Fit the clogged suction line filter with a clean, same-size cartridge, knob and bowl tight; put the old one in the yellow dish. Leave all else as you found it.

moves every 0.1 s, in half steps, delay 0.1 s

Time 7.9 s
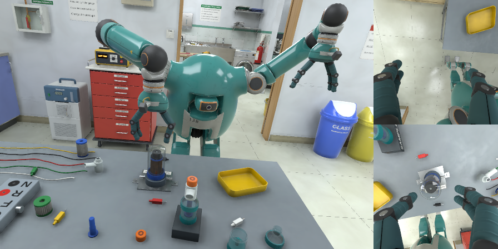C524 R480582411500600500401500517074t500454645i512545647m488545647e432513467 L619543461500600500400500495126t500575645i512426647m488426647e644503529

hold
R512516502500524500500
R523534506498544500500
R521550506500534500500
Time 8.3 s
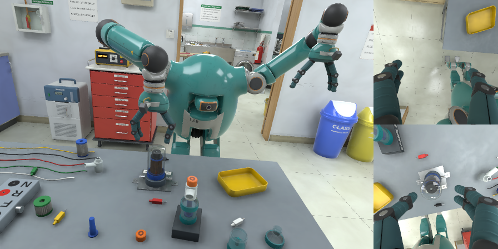C524 R482584412500600500404500528074t500454645i512545647m488545647e433514466 L619543462500600500400500495126t500575645i512426647m488426647e644503529

R512556502500516498500
R502554500e504512490
R498542502e503510492
R500522502
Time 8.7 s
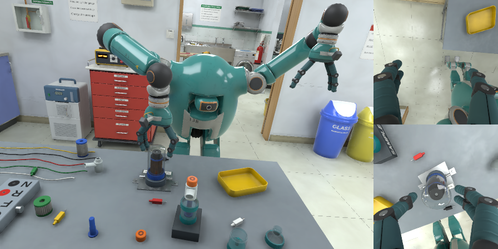C524 R484595412501600500408501540074t500454645i512545647m488545647e434516463 L619543461500600500400500495126t500575645i512426647m488426647e644503529

R500508500
hold
R500500500
Rt500504500i500496500m500496500
Rt500512500i500488500m500488500
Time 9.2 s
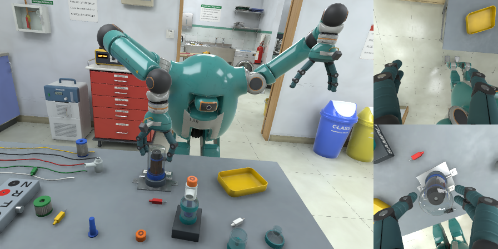C524 R484597412501600500408501539074t500454645i512545647m488545647e434517463 L619543461500600500400500495126t500575645i512426647m488426647e644503529

Rt500512500i500488500m500488500
Rt500512500i500488500m500488500
Rt500503500i500497500m500497500
Rt500520495i500486497m500486497
